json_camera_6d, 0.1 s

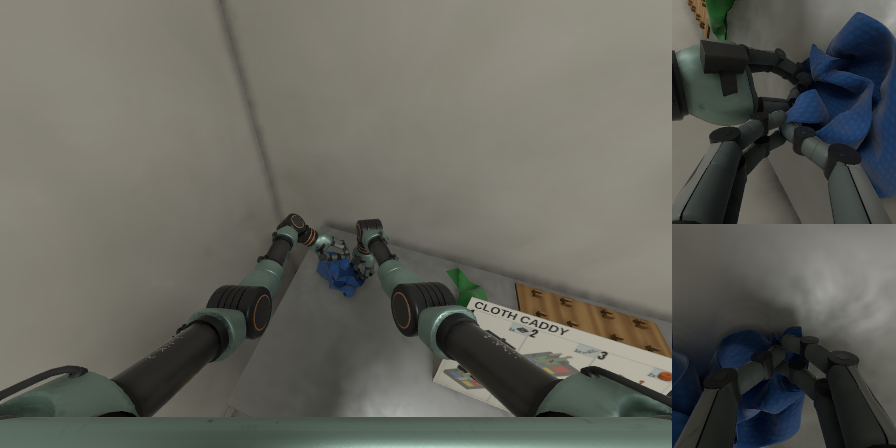R 93 197 860, -5 76 65, 74 46 -49, 0, tips 0 -7 145, 12 5 146, -12 -6 144. L 30 116 828, 73 44 51, -66 64 40, 0, tips 0 6 146, 12 -5 146, -12 -4 147. Base. Head 0 49. Camera 1595, 0 -66 -75
{"right": {"position": [0.093, 0.197, 0.860], "rotation": [0.669, -0.458, 0.586, 0.742, 0.461, -0.487], "gripper": 0.000, "thumb": [0.000, -0.007, 0.145], "index": [0.012, 0.005, 0.146], "middle": [-0.012, -0.006, 0.144]}, "left": {"position": [0.030, 0.116, 0.828], "rotation": [0.150, 0.631, -0.761, -0.662, 0.635, 0.397], "gripper": 0.000, "thumb": [0.000, 0.006, 0.146], "index": [0.012, -0.005, 0.146], "middle": [-0.012, -0.004, 0.147]}, "base": [0.000, 0.000, 0.000], "head": [0.000, 0.849]}

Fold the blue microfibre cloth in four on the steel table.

{"right": {"position": [0.095, 0.197, 0.854], "rotation": [0.668, -0.456, 0.588, 0.743, 0.459, -0.488], "gripper": 0.000, "thumb": [0.000, 0.012, 0.134], "index": [0.012, -0.012, 0.138], "middle": [-0.012, -0.016, 0.138]}, "left": {"position": [0.030, 0.116, 0.829], "rotation": [0.150, 0.631, -0.761, -0.662, 0.635, 0.397], "gripper": 0.000, "thumb": [0.000, -0.016, 0.133], "index": [0.012, 0.011, 0.139], "middle": [-0.012, 0.014, 0.138]}, "base": [0.000, 0.000, 0.000], "head": [0.000, 0.849]}
